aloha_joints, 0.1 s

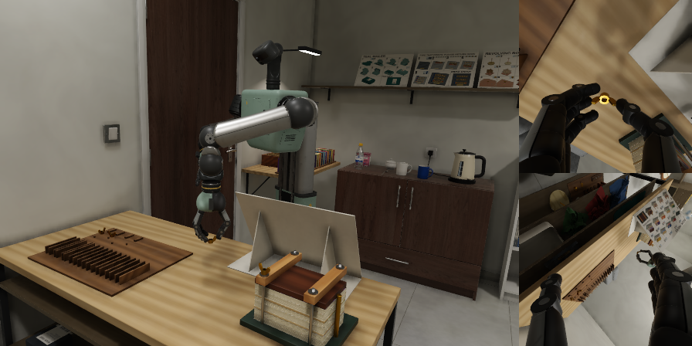R joints 113 128 -138 142 -48 13 2, 279 -222 201, 34 76 -56, -31 65 69, 126, tips 0 -76 145, 23 74 147, 0 74 147, -23 74 147. L joints 96 52 -112 85 -73 5 96, 557 386 148, 0 1 -100, -89 45 1, 34, tips 0 24 144, 23 -17 145, 0 -27 147, -23 -17 145. Torso joints 817. Base. Camera 1066 1386 592, -56 -81 -21, -83 56 4
[1.668, 0.906, -1.963, 1.481, -1.268, 0.080, 1.678, 0.27, 0.000, 0.024, 0.144, 0.023, -0.017, 0.145, 0.000, -0.027, 0.147, -0.023, -0.017, 0.145, 1.974, 2.233, -2.416, 2.476, -0.834, 0.231, 0.041, 1.00, 0.000, -0.076, 0.145, 0.023, 0.074, 0.147, 0.000, 0.074, 0.147, -0.023, 0.074, 0.147, 0.817, 0.000, 0.000, 0.000]

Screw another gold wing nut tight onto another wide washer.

[1.713, 1.038, -1.968, 1.536, -1.306, 0.075, 1.876, 0.15, 0.000, 0.016, 0.142, 0.023, -0.016, 0.145, 0.000, -0.014, 0.144, -0.023, -0.017, 0.145, 1.975, 2.232, -2.416, 2.476, -0.834, 0.230, 0.041, 1.00, 0.000, -0.076, 0.145, 0.023, 0.074, 0.146, 0.000, 0.074, 0.147, -0.023, 0.074, 0.147, 0.817, 0.000, 0.000, 0.001]
